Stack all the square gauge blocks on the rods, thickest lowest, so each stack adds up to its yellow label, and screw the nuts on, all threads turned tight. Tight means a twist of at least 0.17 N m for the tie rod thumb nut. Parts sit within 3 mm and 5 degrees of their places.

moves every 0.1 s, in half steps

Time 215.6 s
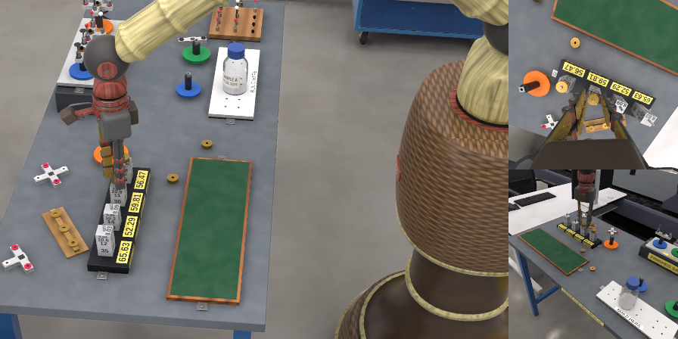C542 R442784564500600500536500407030e534663577

R502496502500454502500
R502496502500408502500
R504496501500382500500
R503496504500380500500
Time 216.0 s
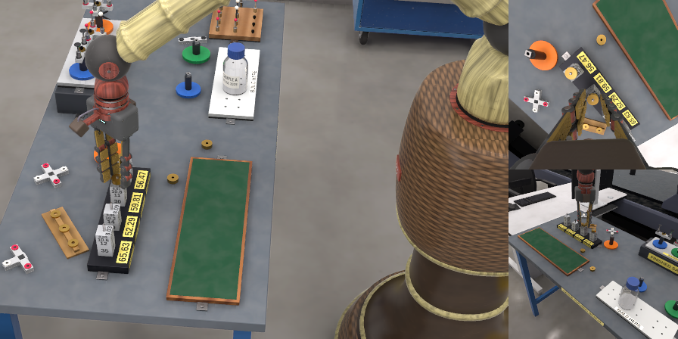C542 R443784564499600500583501445030e534662577

R503496504500380500500
R503496504500380500500
R502496502502380500500
R502496502500382500500
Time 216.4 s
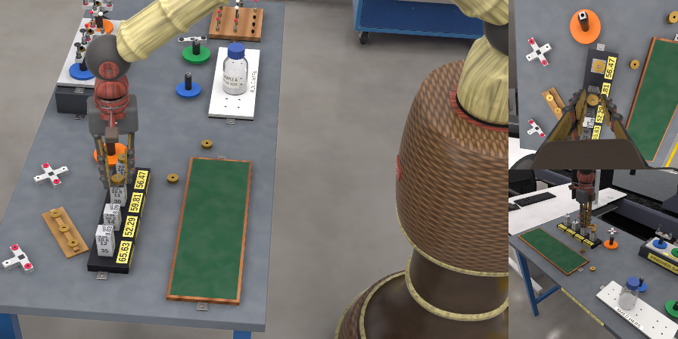C542 R443784564499600500597501525030e534662578

R502496502500382500500
R503496504500380502500
R503496504500380502500
R500496502500380500500
